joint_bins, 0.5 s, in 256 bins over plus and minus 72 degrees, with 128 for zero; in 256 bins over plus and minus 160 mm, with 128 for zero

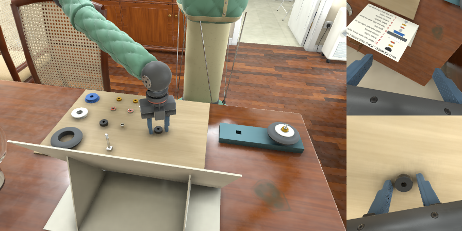R joints 78 41 -98 92 -100 74 -144, 824 -211 23, 0 0 -100, -28 96 0, 44. L joints 93 31 -69 83 88 -86 53, 934 74 512, 30 -33 -90, 5 94 -33, 110. Torso joints 682. Camera 1414 -126 578, -77 -5 -64, -7 100 1

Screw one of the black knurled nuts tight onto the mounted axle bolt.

129 128 128 128 128 129 128 47 128 128 128 128 128 128 128 255 128
